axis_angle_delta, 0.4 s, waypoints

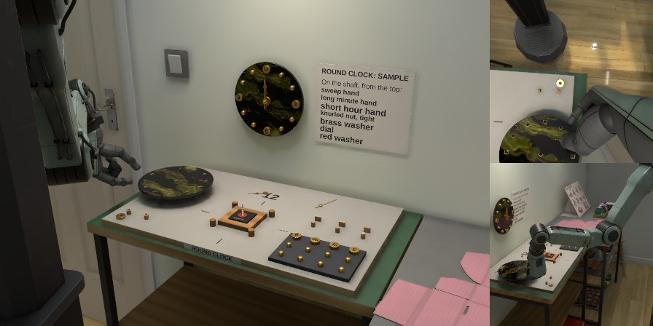R 645 155 954, 53 -63 -57, -37 43 -82, 11, tips 20 34 149, 21 77 150, 8 52 90, -13 49 80. Base. Camera -572 -467 1517, 90 22 -38, 23 -97 -2

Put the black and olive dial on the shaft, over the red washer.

position: 0.7 -0.9 -4.7; rotation: 0.99 -0.06 -0.10 0.3; gripper: 1.1; thumb: 0.0 0.0 0.0; index: 0.0 0.0 0.0; middle: 0.0 0.0 0.0; ring: 0.0 0.0 0.0
base: 0.0 0.0 0.0
